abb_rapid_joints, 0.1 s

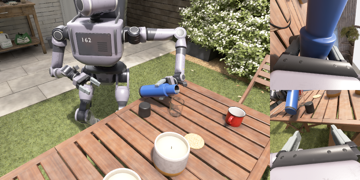R joints 1 20 -34 129 -133 52 -26, 341 22 804, 36 87 -34, 92 -38 0, 94. L joints 66 98 -115 100 40 56 -88, 376 426 825, 78 -62 -3, -25 -35 90, 76. Torso joints 266. Camera 1278 343 1428, -83 -6 -55, -7 100 1
T_ROB_R: MoveAbsJ [1.4,19.9,-34.5,128.6,-133.1,51.7,-26.3], vmax, fine, tool0;
T_ROB_R: g_MoveTo 93.8;
T_ROB_L: MoveAbsJ [65.7,98.4,-114.7,100.2,39.9,55.6,-88.5], vmax, fine, tool0;
T_ROB_L: g_MoveTo 76.1;
Set_torso [265.8];

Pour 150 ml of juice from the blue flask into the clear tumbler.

T_ROB_R: MoveAbsJ [1.3,19.9,-34.5,128.6,-133.0,51.6,-26.4], vmax, fine, tool0;
T_ROB_L: MoveAbsJ [64.1,95.7,-116.5,98.2,42.6,58.2,-85.6], vmax, fine, tool0;
T_ROB_L: g_MoveTo 54.9;
